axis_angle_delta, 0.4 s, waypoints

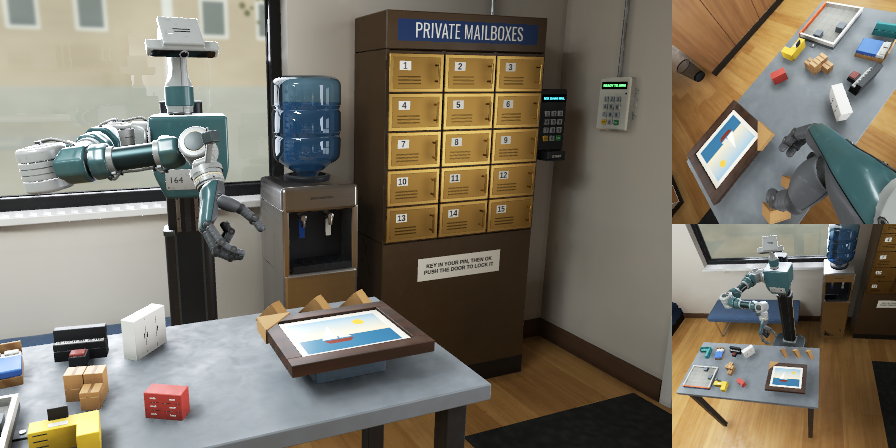R 582 124 195, 27 76 -59, 51 -64 -58, 55, tips 15 12 124, 24 81 125, 6 82 125, -10 41 66, -21 39 60. Base. Camera 1674 38 479, -95 23 -23, 23 97 0

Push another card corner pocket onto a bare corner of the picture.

position: -4.4 2.0 -2.9; rotation: -0.71 -0.70 0.13 17.9; gripper: 5.5; thumb: 0.0 0.0 0.0; middle: 0.0 0.0 0.0; ring: 0.0 0.0 0.0; little: 0.0 0.0 0.0
